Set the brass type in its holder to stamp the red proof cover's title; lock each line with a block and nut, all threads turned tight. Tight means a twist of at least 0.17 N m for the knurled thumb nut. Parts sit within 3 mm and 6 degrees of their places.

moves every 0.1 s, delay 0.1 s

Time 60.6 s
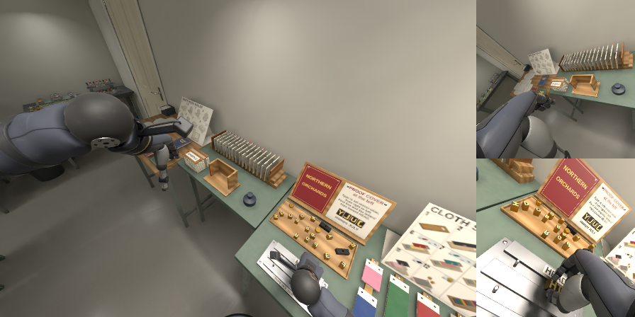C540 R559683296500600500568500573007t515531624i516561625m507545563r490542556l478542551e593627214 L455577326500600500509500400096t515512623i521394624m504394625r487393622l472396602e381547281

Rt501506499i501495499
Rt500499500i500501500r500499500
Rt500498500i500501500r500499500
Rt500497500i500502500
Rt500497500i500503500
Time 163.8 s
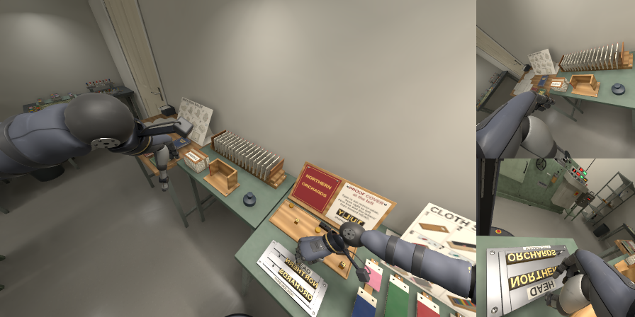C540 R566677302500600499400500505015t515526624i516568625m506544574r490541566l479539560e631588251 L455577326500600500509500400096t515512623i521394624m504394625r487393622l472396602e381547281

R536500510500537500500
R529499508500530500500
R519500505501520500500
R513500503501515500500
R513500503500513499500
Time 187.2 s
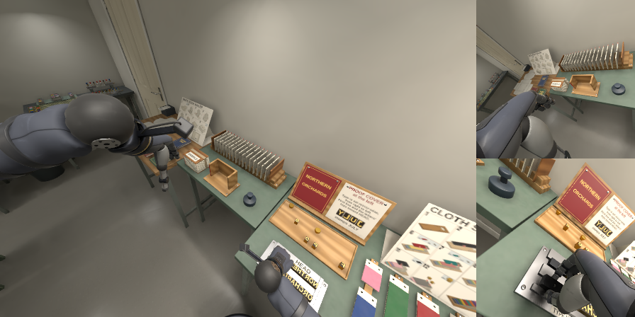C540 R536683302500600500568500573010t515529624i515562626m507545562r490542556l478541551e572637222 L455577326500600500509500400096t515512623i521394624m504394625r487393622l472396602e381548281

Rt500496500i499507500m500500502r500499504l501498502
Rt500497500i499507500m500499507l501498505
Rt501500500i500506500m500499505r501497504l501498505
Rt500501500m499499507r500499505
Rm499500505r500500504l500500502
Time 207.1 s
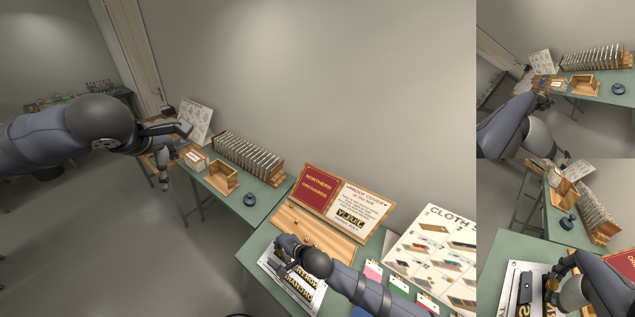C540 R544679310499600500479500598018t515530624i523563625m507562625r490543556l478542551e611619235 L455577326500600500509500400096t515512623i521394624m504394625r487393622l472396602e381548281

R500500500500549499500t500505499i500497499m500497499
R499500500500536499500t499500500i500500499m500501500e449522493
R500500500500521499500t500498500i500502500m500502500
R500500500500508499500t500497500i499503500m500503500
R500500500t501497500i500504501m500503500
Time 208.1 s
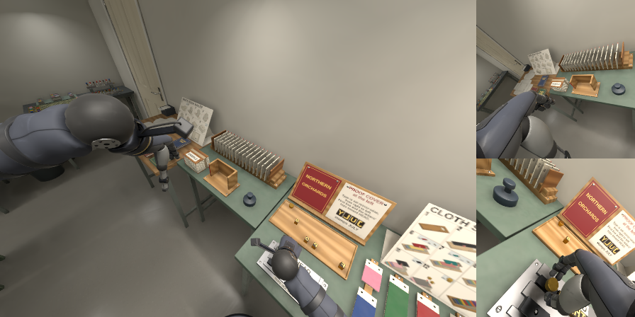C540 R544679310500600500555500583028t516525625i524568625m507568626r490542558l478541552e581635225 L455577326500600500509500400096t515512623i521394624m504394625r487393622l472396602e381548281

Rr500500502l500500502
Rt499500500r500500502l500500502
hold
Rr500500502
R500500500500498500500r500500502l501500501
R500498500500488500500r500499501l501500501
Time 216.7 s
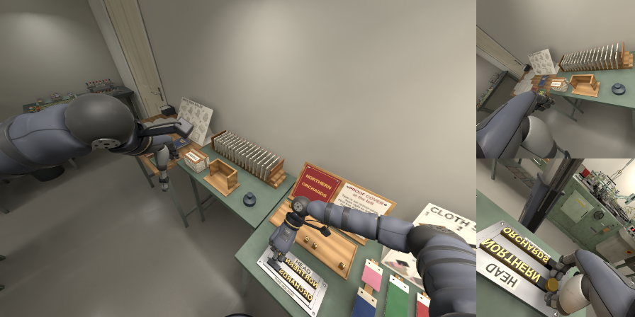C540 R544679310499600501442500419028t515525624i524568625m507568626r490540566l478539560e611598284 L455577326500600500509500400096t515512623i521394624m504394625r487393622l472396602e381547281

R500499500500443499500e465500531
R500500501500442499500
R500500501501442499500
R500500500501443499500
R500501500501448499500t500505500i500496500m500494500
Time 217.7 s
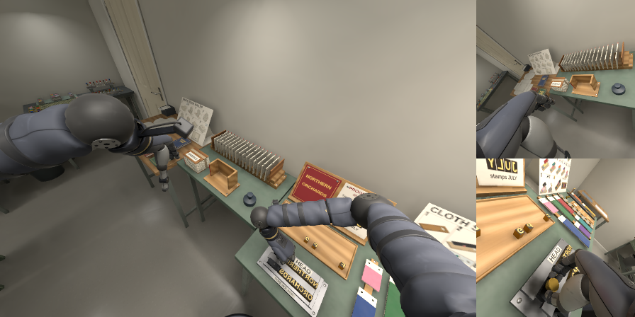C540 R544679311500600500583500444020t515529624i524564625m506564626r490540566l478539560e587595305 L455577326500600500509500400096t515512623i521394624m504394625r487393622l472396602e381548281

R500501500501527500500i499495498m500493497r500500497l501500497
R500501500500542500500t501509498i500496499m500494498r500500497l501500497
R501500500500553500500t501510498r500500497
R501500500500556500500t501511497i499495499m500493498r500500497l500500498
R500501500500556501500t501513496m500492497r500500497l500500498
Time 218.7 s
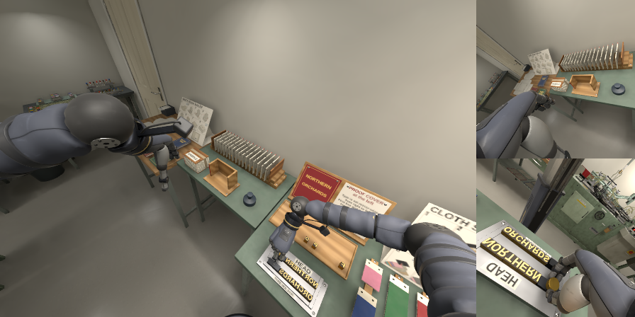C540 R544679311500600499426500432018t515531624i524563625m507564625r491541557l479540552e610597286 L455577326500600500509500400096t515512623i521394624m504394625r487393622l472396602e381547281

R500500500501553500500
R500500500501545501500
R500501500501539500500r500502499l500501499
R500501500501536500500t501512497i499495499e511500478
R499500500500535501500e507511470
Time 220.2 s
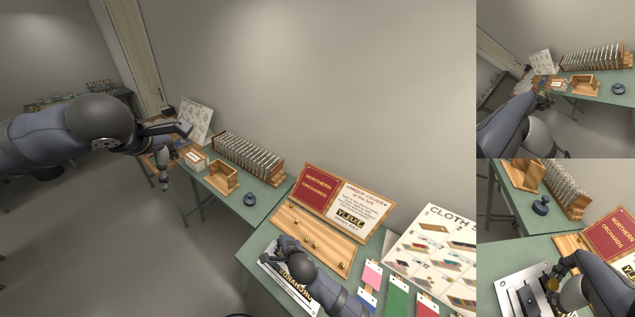C540 R544680310499600500525500597018t515530624i523563625m506563625r490543556l478542551e597628227 L455577326500600500509500400096t515512623i521394624m504394625r487393622l472396602e381548281

R500500501500526499500t500499500i500501500m500501500
R500500500499512499500t500498500i500503500m500503500
Rt500498500i500504500m500504500
R500501500500500500500
hold
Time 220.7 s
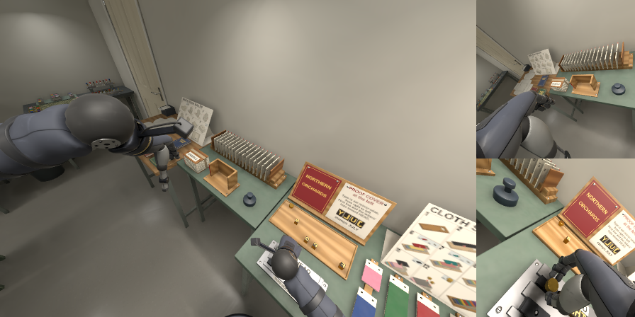C540 R544680310500600500555500583025t515526625i524566625m506566626r490543556l478542551e579636224 L455577326500600500509500400096t515512623i521394624m504394625r487393622l472396602e381548281

hold
R499498500500489500500m500501500r500498504l500498503
R500496500500476500500i500501500l500499503e536488505
R501497500500461500500r500498507l501498506e558477512
R501499500500449500500r500500504l501499504
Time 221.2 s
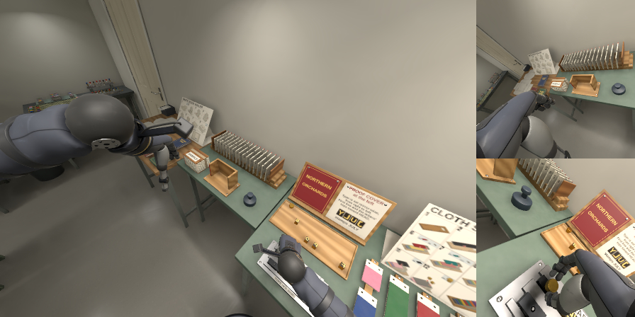C540 R544679310501600500533500595027t514526625i524567625m506568626r490541559l478541553e587633225 L455577326500600500509500400096t515512623i521394624m504394625r487393622l472396602e381547281

R500500500500444501500r500500504l500500503
R499500500499443501500l500500502
R499500500499447501500r500500502
R500499500500452501500t501500500r500500502
R501499500500457501500l501500501
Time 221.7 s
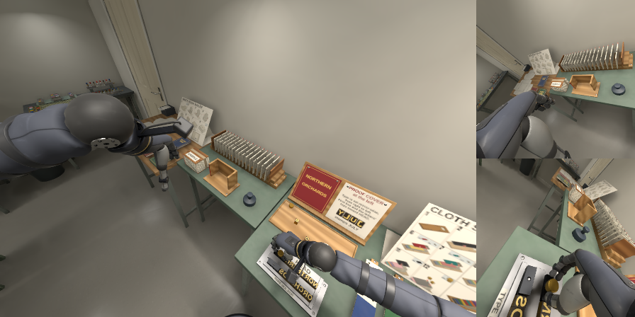C540 R544679310501600500437501577027t514526625i524568625m506568626r490541565l478540558e619610244 L455577326500600500509500400096t515512623i521394624m504394625r487393622l472396602e381547281

R502499500500462501500r500499501
R502499501500465501500e504474538
R501500501499465500500l500499501e498478538
R500500501499463500500
R499499501500461501500
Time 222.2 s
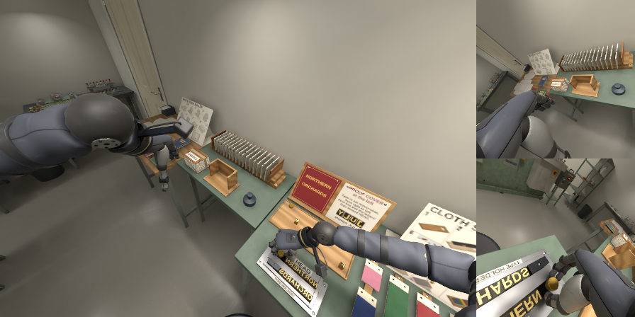C540 R545679310501600500402501517028t515526625i524568625m506568626r490540566l479539560e625594266 L455577326500600500509500400096t515512623i521394624m504394625r487393622l472396602e381548281

R499499500500458501500
R499499501500451500500e478510530
R499500501500445500500
R499500501499443500500
R499500500499443499500e464506536
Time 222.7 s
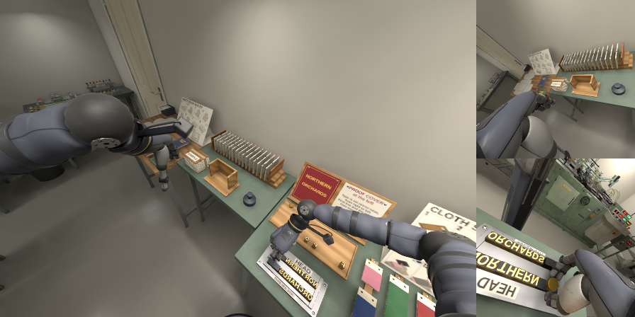C540 R544679311500600501426500433028t515526625i524568625m506568626r490540566l479539560e615597281 L455577326500600500509500400096t515512623i521394624m504394625r487393622l472396602e381547281

R499500500500443499500
R500499501501443499500
R500500500501442499500
R500500500500442499500e470496523
R500500500500443499500
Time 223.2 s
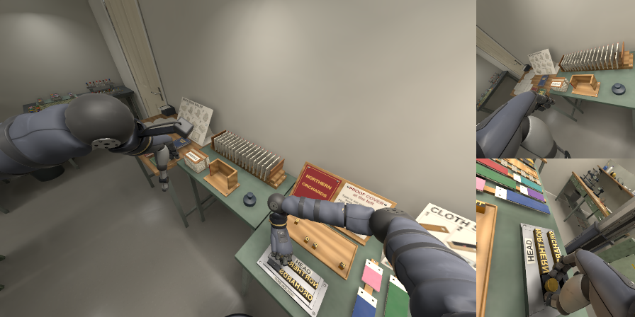C540 R544679310499600500525500403028t515526625i524568625m506568626r490540566l479539560e597599297 L455577326500600500509500400096t515512623i521394624m504394625r487393622l472396602e381547281

R500501501501448499500t500506500i500496501m500494500
R499503500501460499500
R499503500500475500500i500495500e489492510
Rt500504499i500498499m500498499l500500499
R500501500500504500500t500509497i499497498m500497498r500500497l501500498e498495504
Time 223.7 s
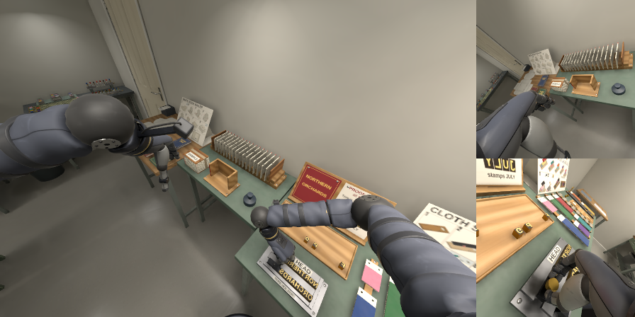C540 R544679311500600500583500445020t516529625i524564626m506564626r490540566l479539560e588596304 L455577326500600500509500400096t515512623i521394624m504394625r487393622l472396602e381548281

R500501500500516500500t500507498i499498499l501500497e502499500
R501501501500527500500t500507498r500500497
R501501500500542500500t501508498i500497499m500495498r500500497l501500497
R501501499500553500500t502509498i500496499r500500497
R500501500500556500500t502511497i499495499m499494498r500500497l500500498
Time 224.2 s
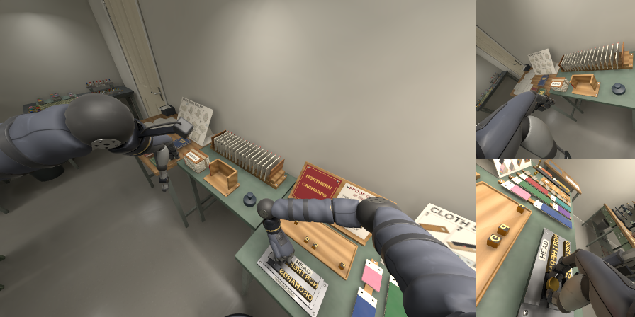C540 R544680311500600500545500411019t515531624i524564625m507564625r490540562l479539556e591596303 L455577326500600500509500400096t515512623i521394624m504394625r487393622l472396602e381548281

R501500500500556500500t502513496m499493497r500500497l500500498
R501500500501556500500i499495498l500501498
R500501499501556500500t501512496r500501498l500501498
R500500499501556501500
R500500500501557501500e535492466
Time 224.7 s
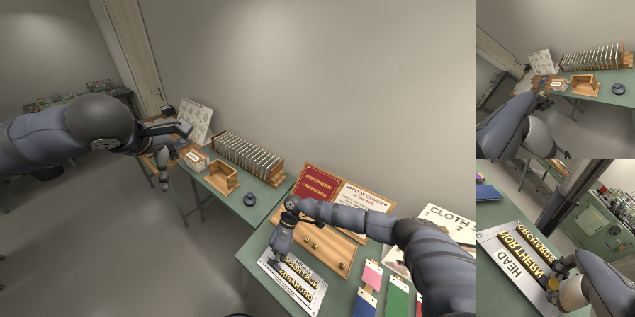C540 R544680310501600500443501418018t515531624i523564625m506564625r491540558l479540552e606598289 L455577326500600500509500400096t515512623i521394624m504394625r487393622l472396602e381548281

R500500500500557501500m500494498r499501499l500501499
R500500500500553501500
R500500500501545500500
R500500500501539500500r500501499l500501499
R499500500500536500500t501511497i499495499e511500478
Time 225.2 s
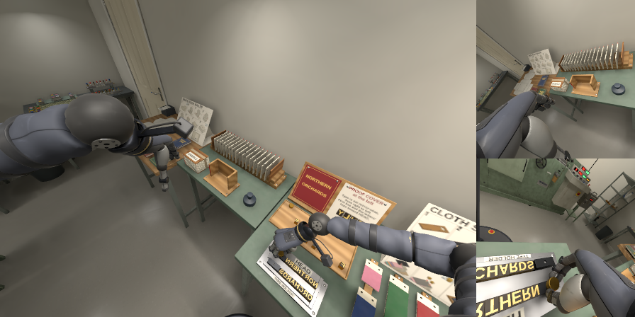C540 R544680310501600500400501501018t515531624i524564625m506564625r490541557l478541551e622593273 L455577326500600500509500400096t515512623i521394624m504394625r487393622l472396602e381548281

R499500500500535501500t500507498i499497499m500495498r500501499e507511470
R499500500500535501500r500501499e502521463
R499500500500535500500t501510497i500496499
R499500500501538499500t501509498i500497500m500496499e491530459
R499500501501541499500t502511497m500495498
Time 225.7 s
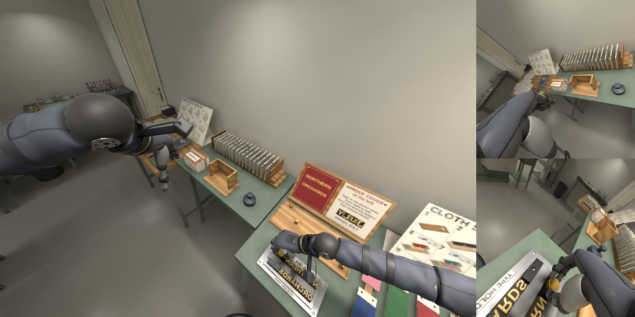C540 R544680310500600499422500562019t515530624i524564625m506564625r490543556l478542551e624599256 L455577326500600500509500400096t515512623i521394624m504394625r487393622l472396602e381548281

R499500501500545500500t502513496i499496499m500494498
R499500501500551500500
R499500501501556499500
R500500501501558499500
R500500501500553499500t501508498i500498499m500497499
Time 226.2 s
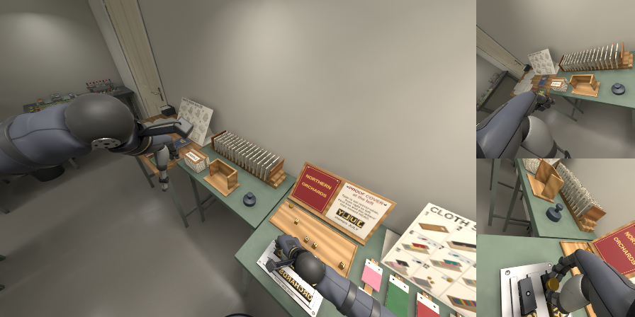C540 R544680310499600500504500600018t515530624i523563625m507563625r490543556l478542551e605623231 L455577326500600500509500400096t515512623i521394624m504394625r487393622l472396602e381548281

R499500501499540499500t500501500i500499500m500499500
R500500501499526499500t499499500i500501500m500501500e462514499
R500500501500512499500t500498500i500503500m500503500
Rt500498500
R499500500500500500500
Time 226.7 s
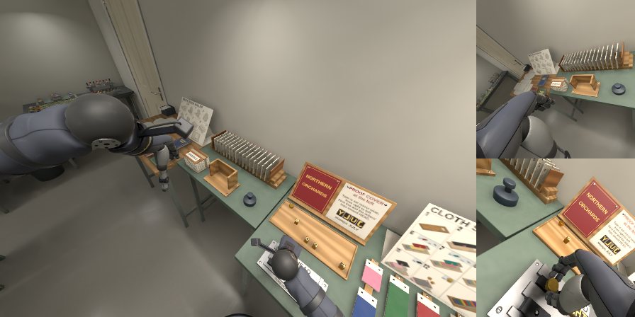C540 R544680310500600500555500583024t515527624i524565625m507566625r490543556l478542551e579636224 L455577326500600500509500400096t515512623i521394624m504394625r487393622l472396602e381547281

hold
R499500500500495500500
R500498500500485500500m500501500r500498502l500499501
R501497500500473500500i500501500r500498506l501498505
R501498500500458500500t500499500r500499505l500499504e561474514
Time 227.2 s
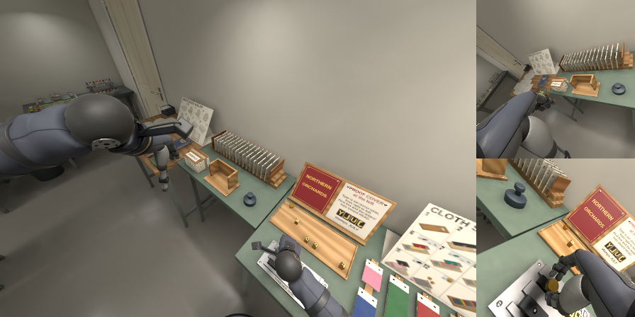C540 R544679310500600500542500591026t515526624i524567625m507567625r490541557l478541551e583634224 L455577326500600500509500400096t515512623i521394624m504394625r487393622l472396602e381548281

R500500499499447500500r500500503l500499502
R500500500499443501500r500500502l500500502
R500499500500444501500r500499503
R500499500500449501500r500499503
R500499500499453501500r500500502l500500502
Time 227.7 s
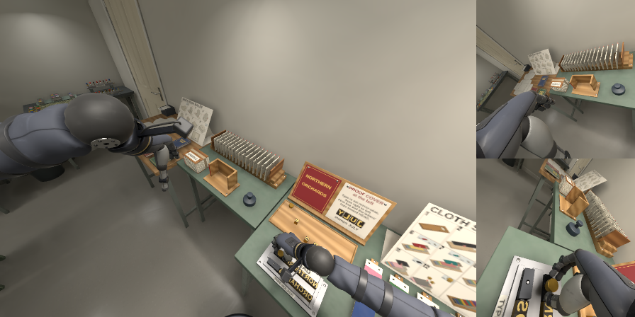C540 R544679310501600500447500585027t515526624i524568625m507568625r490540563l478540556e616614240 L455577326500600500509500400096t515512623i521394624m504394625r487393622l472396602e381547281

R501499500499458501500r500500502
R502499501500463501500
R502500501500465501500l501500501e502476537
R501500501500465500500r500500501l501500501e497480537
R500499501500463500500
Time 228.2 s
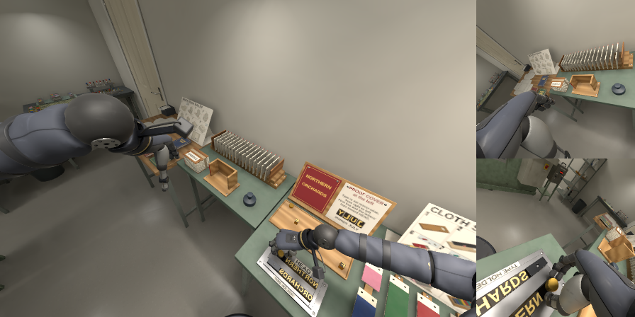C540 R544679310501600500404501527027t515526624i524568625m507568625r490540565l478540558e625595263 L455577326500600500509500400096t515512623i521394624m504394625r487393622l472396602e381547281

R499499500499461501500l500499501
R499500500499456501500
R499500501500448500500
R499500501500444500500
R499500501500443499500e466507537
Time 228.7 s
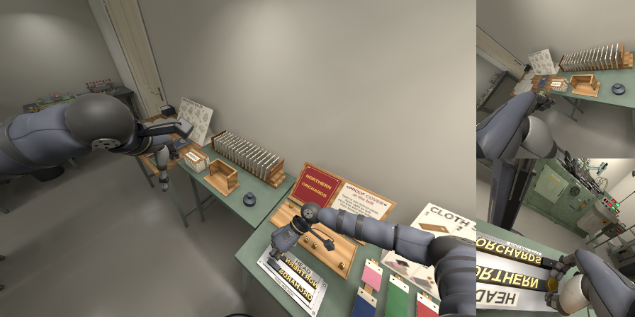C540 R544679311500600501417500445027t515526624i524568625m507568625r490540566l478539559e617597278 L455577326500600500509500400096t515512623i521394624m504394625r487393622l472396602e381548281

R500500500500443499500
R500499500500443499500
R500500500500443499500
R500500501500442499500e468498526
R500500500500442499500
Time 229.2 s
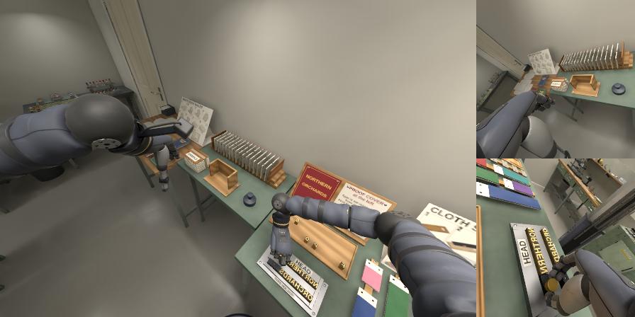C540 R544679310499600500509500400027t515526624i524568625m507568625r490540566l478539559e599599295 L455577326500600500509500400096t515512623i521394624m504394625r487393622l472396602e381547281

R499500500501443499500m499499500
R499502500501451499500t500505500i500496500m499495500
R500504500501464499500m500495500e486493511
R500504500500480499500m500496500e490490510
R500502501500494500500t500501500i500501500m500499500e495492507
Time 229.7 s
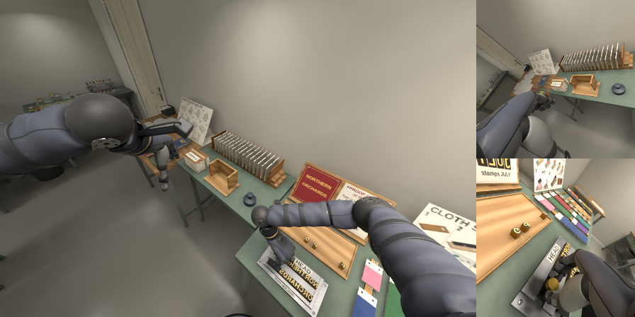C540 R544680310500600500582500443021t515528624i524564625m506564625r490540566l478539559e588597304 L455577326500600500509500400096t515512623i521394624m504394625r487393622l472396602e381548281

R500501501500508500500t501513497i499496499m500495498r500501498l501501499
R501500501500521500500t503523492i498490497m500489495r500500497l501500497
R501501500500535500500t503526490i498488496m499487494r500500497l501500497
R501500500501548500500t504524491r500500497e517504489
R501500500500555500500t503521492i499489497r500500497l501500498
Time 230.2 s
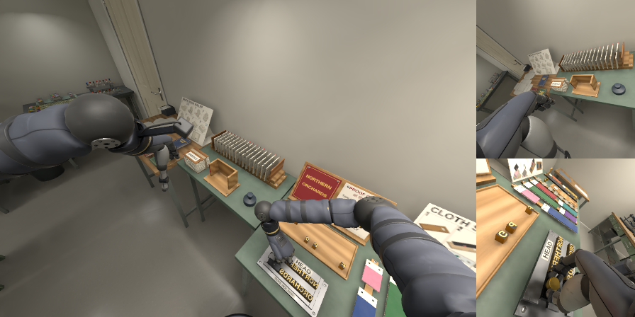C540 R544680310500600500556500417017t514532624i523563625m506563625r490540563l479539557e589596303 L455577326500600500509500400096t515512623i521394624m504394625r487393622l472396602e381547281

R501500499500557501500t503520493i499490497m500488496r500500497l500500498
R501500499500558501500t503519493i499491497m500489496r500500497l500500498
R501500499500558500500t503518494m500490496r500500497l500500498
R500500500500557500500t503517495i498493498m500491497l500501498
R500500500501557500500t503516495m500492497r500501498l500501498
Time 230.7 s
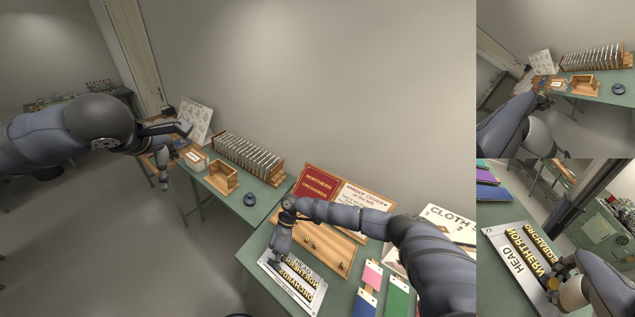C540 R544680310501600500453500412017t514531624i524563625m505562625r491540559l479539553e604598292 L455577326500600500509500400096t515512623i521394624m504394625r487393622l472396602e381547281

R500500499501558500500t503526490i498488496m500487494l500501499
R501500499501558501500t504534484i498483494m500483492r499501499l500501499e532488465
R500500500501552501500t504535484r499501499l500501499
R500500500501542501500i497482494m499482492l500501499
R500500499501536500500t505535484r500502499
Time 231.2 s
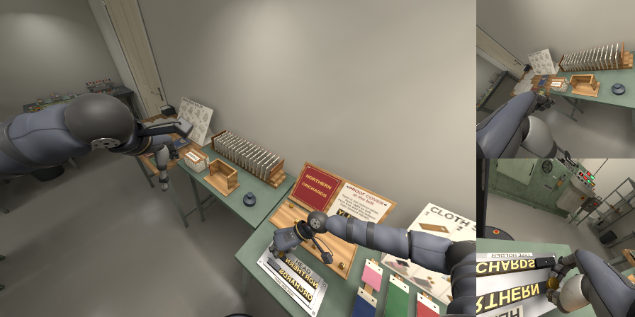C540 R544680311501600500400501495016t515532624i525563625m506562625r490541557l478541551e621594274 L455577326500600500509500400096t515512623i521394624m504394625r487393622l472396602e381547281

R499500499500535500500t504528489i497487496m500486494l500501499e509504476
R499500500500534501500t503523491i497489496m501489495e504517466
R499500499500534501500r500501499e500524461
R499500499500536500500t503526490i497488496
R498500500500541499500t504528489i498487495m500487494
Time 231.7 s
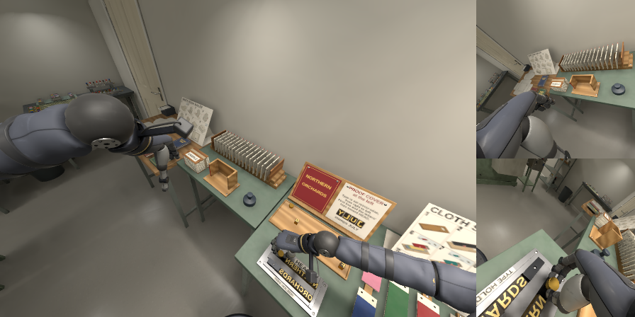C540 R544680310500600500418500557016t514531624i524563625m505561625r490543556l478542550e625598258 L455577326500600500509500400096t515512623i521394624m504394625r487393622l472396602e381547281

R498500500500546499500t504530488i498486495
R499500501501551500500
R499500501501555500500m501486493
R500500501500558499500
R501500502500559499500t509530488
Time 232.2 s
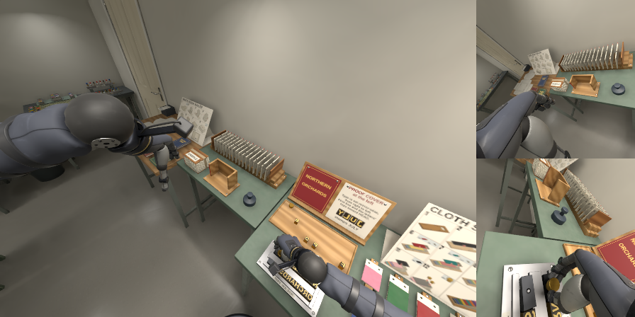C540 R544680310499600500495500600016t510531624i525561625m507563625r490543555l478542550e609620234 L455577326500600500509500400096t515512623i521394624m504394625r487393622l472396602e381547281

R501500501500551499500
R500499500499539499500t514529489i497490496
R501499500499524499500t516528489
R501499500500510500500t518527490m497484493e487504503
R501499499500503500500t520527490i497491497
